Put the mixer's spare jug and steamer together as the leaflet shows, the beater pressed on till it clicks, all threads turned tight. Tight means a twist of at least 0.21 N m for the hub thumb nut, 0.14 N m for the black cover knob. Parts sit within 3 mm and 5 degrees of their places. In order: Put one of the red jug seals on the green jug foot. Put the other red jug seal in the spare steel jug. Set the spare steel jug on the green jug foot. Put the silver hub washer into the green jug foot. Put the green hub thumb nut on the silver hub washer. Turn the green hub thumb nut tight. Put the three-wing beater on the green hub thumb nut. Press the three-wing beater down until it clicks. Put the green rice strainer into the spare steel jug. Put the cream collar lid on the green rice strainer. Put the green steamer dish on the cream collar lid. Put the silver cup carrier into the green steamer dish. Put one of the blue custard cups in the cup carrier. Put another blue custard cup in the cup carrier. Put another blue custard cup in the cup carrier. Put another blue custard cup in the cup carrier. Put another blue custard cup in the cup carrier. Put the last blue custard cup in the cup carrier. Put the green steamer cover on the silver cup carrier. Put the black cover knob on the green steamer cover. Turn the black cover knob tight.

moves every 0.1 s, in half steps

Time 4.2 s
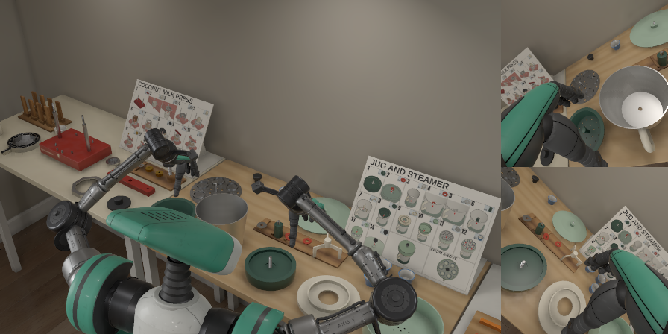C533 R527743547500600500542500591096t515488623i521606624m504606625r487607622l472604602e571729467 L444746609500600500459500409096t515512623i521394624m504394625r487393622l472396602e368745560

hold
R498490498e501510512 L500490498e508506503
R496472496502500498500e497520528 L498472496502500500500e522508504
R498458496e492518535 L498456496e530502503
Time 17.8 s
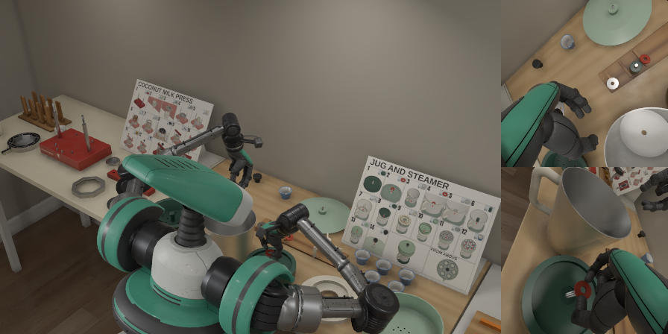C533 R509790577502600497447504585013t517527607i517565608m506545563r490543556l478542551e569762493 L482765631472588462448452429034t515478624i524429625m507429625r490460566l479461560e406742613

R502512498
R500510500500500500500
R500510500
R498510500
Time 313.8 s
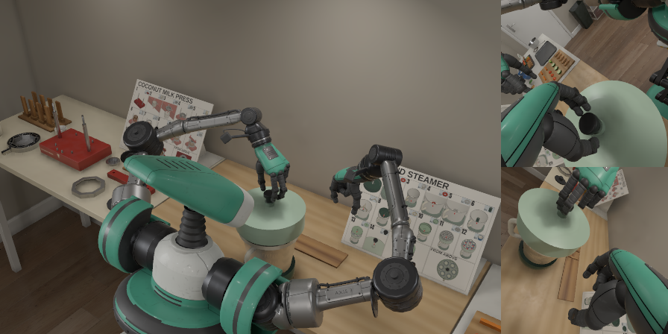C533 R558731560501600499439501579035t515512625i515581626m506544574r490540566l479539560e572716466 L508736581499600501432499573043t515482624i524424626m506425625r490460563l478460556e416709607

L500498500498386498500r500500502
L500498500500386498500r500500502e429448464
L500498498500386498500r500500502l501500502
L500498498500386498500r500500502
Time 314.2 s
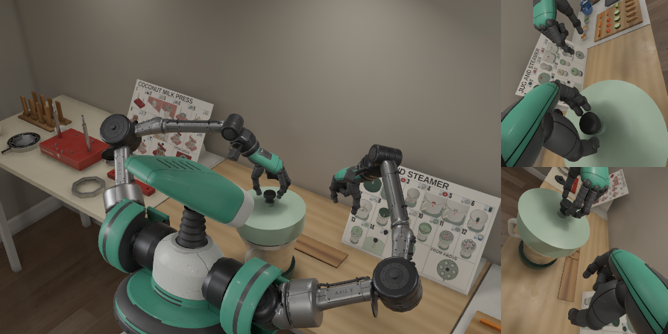C533 R558731560501600499439501579035t515512625i515581626m506544574r490540566l479539560e572716466 L507736581500600500400500502043t515482624i524424626m506425625r490460565l479460559e402699601

L500498498500386498500e501440454
L500498500502386500500e535458472
L502498500502386500500e565478491
L504498500502386500500e591490499
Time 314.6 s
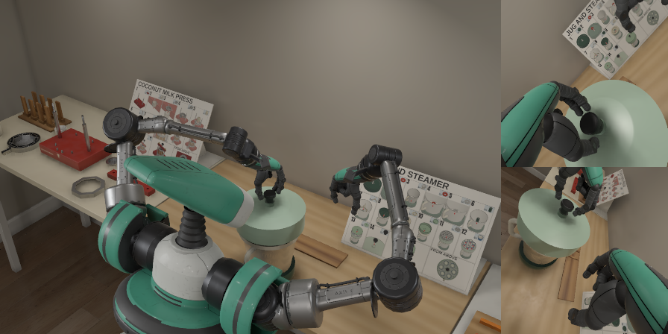C533 R558731560501600499439501579035t515512625i515581626m506544574r490540566l479539560e572716466 L507736581500600499429499430043t515482624i524424626m506425625r490460566l479460559e407690595

L504498500502386500500e598480482
L502498498502386500500
L500498496502386500500
L500498498502386500500e589470441
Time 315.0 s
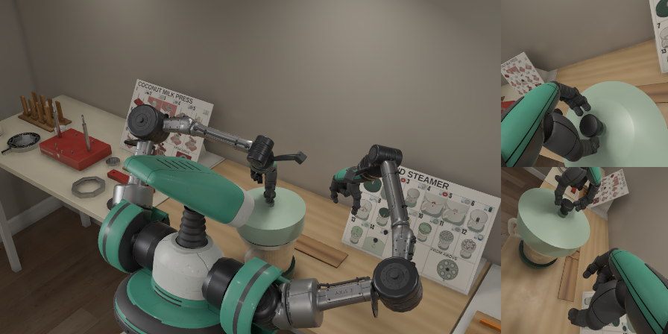C533 R558731560501600499439501579035t515512625i515581626m506544574r490540566l479539560e572716466 L507736581501600499501499400043t515482624i524424626m506425625r490460566l479460559e426685589

L500498498502386502500e583476436
L500498498502386502500t500498500i500503500m500501500
L500498498502388502500t500495500i500506500m500504500e572498449
L502500500502392502500i500506500e559492438
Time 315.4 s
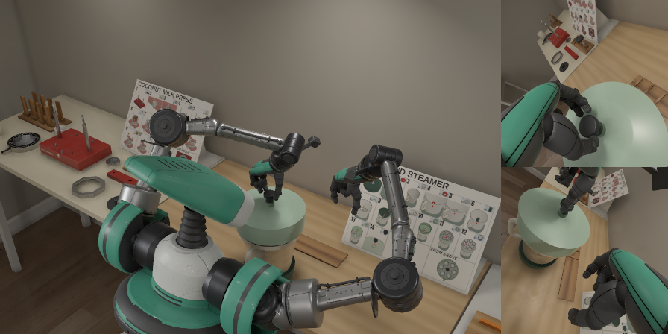C533 R558732560501600499439501579035t515512625i515581626m506544574r490540566l479539560e572716466 L507736581500600500573500431037t515479624i524429626m506427625r490460566l479460559e442682578

L502498500502424500500t500496500i500506500m500504500e538488448
L500496498500466500500t500501500i500506500m500504501
Li500506500m500504501
Li499501499m500505500
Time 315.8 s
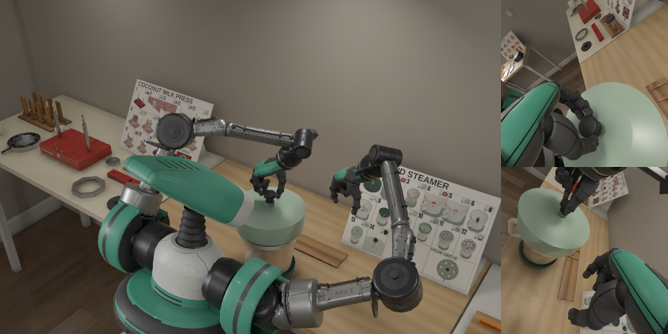C533 R558731560501600499439501579035t515512625i515581626m506544574r490540566l479539560e572716466 L507735581500600500587500451031t515480624i524435626m506432626r490460566l479460559e447680571

Lt500501500m500506499
L500500500500504500500m500503500
L500500500500536500500t501492499i500505500m500503499r500500499
L500502502500578498500t501484497i499509498m500506497r500500497l500500498e457486512
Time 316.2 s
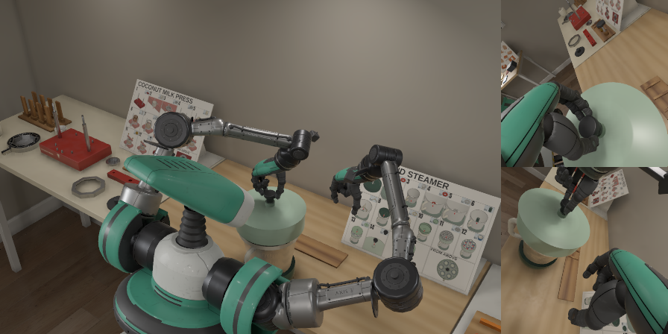C533 R558732560501600499439501579035t515512625i515581626m506544574r490540566l479539560e572716466 L508735581500600500578500437029t515479624i524435625m506434626r490460566l479460559e445680572

L500504502500604498500t501478495i499511497m499509496
L500504502500612500500r500500497l501500497e432504553
L500502502500612500500r500500497
L500504502500612500500i498510497l501499498
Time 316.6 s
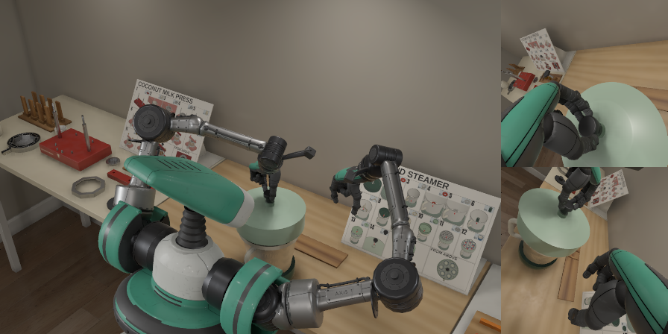C533 R558731559501600499439501579035t515512625i515581626m506544574r490540566l479539560e572716466 L508736581500600500510500401027t516478624i524436625m505435625r490460562l479460556e432680581

L500504502500612500500r500500497l500500498e423548580
L500502500500612500500
L500502500500612498500r500499497l500500498
L500502500500612498500
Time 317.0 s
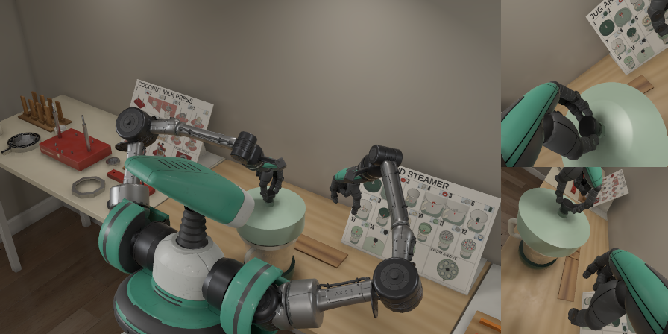C533 R558731560501600499439501579035t515512625i515581626m506544574r490540566l479539560e572716466 L508736581500600501435501424027t516478624i523436625m505435625r490459559l479460553e416691596

L500502500498612500500t500479494m501508497r500499498l500499498e436572554
L500502500498612500500
L500502500498612500500
L498502500498612500500t499480495i499511497r500499499l500499499e492570535
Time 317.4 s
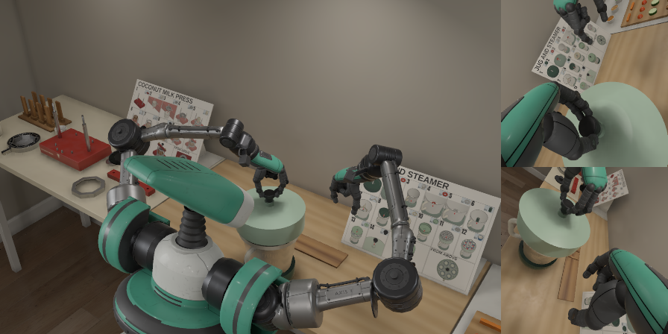C533 R558731560501600499439501579035t515512625i515581626m506544574r490540566l479539560e572716466 L508736580500600501400500493027t516477624i523436625m507435625r490459557l478459552e407705605

L498502500498614500500
L498500500498614500500e540554524
L498500502496612500500
L498500502496612500500e577532510
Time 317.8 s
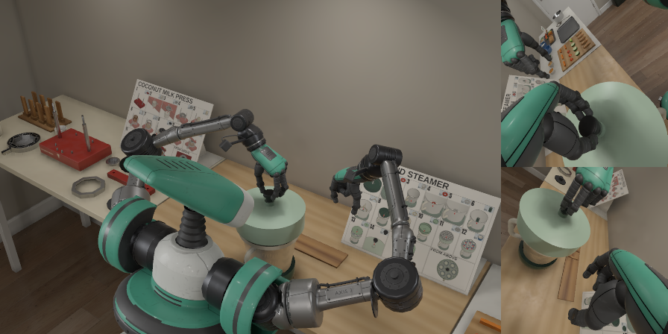C533 R558731560501600499439501579035t515512625i515581626m506544574r490540566l479539560e572716466 L508736580501600501425500566027t515477624i524436625m507434625r490458556l478458551e413716610

L498502500498614502500
L498500500498614502500
L500500500498614502500e599508480
L500500500500612502500t500483496i498509497m499508497r499499499e596494470
